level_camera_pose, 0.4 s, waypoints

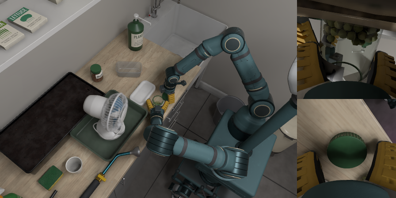R 190 1127 757, 0 100 0, 39 0 -92, 74. L 127 1089 682, 7 15 99, -100 0 7, 71. Camera 1145, 6 84 54, 100 -7 0
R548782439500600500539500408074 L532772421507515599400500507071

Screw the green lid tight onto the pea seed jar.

R548782439500600500539500408034 L532773421507516599400500507057
